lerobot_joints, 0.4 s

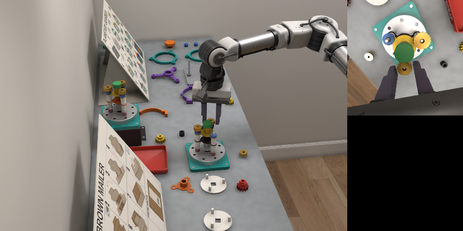R joints 85 103 -87 104 -77 89 -52, 657 -258 924, 0 0 -100, 95 -31 0, 30. Torso joints 580. Base. Camera 900 930 1740, -9 -83 -55, -99 12 -3
{"j1.pos": 85.0, "j2.pos": 103.0, "j3.pos": -87.3, "j4.pos": 104.2, "j5.pos": -76.7, "j6.pos": 89.2, "j7.pos": -52.4, "grip.pos": 27, "t1.pos": 580.3, "forward.pos": 0.0, "left.pos": 0.0, "turn_left.pos": 0.0}

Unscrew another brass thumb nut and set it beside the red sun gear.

{"j1.pos": 85.4, "j2.pos": 107.4, "j3.pos": -90.5, "j4.pos": 105.1, "j5.pos": -73.3, "j6.pos": 85.0, "j7.pos": 0.0, "grip.pos": 27, "t1.pos": 580.3, "forward.pos": 0.0, "left.pos": 0.0, "turn_left.pos": 0.0}
